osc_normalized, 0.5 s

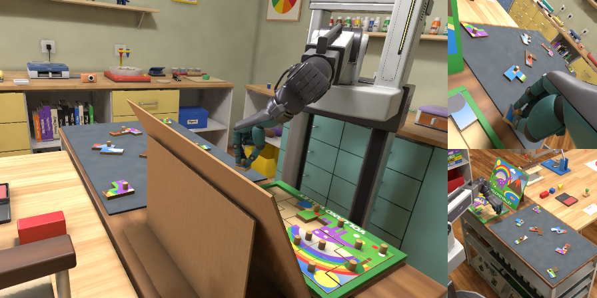R 596 23 81, 2 0 -100, 6 -100 0, 3, tips 15 39 121, 24 61 122, 6 53 122, -8 30 72, -17 31 64. Base. Camera 1194 398 360, -76 -56 -34, -62 78 9

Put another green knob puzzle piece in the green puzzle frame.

[-0.159, 0.646, -0.061, 0.005, -0.001, -0.505, 1.00, 0.011, 0.003, 0.006, 0.000, 0.000, 0.000, 0.000, 0.000, 0.000, 0.000, 0.000, 0.000, 0.000, 0.000, 0.000, 0.000, 0.000, 0.000]
